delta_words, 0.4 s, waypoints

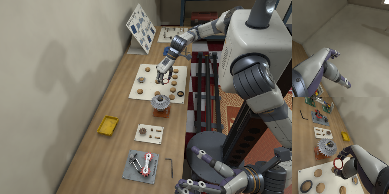R 48 731 787, -2 100 -1, -82 -2 -57, 39, tips 15 19 124, 24 73 126, 6 73 125, -10 41 62, -21 40 56. L 66 442 167, -86 -14 49, 42 35 84, 96, tips 15 12 123, 21 -106 124, 4 -106 125, -13 -107 122, -28 -104 102. Base. Camera 890, -7 74 67, 100 9 0

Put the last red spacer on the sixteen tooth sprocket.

R left 29 down 5 near 82 close 14t500504499i500498500m500498500r500500500l500500500 L right 0 B500500500
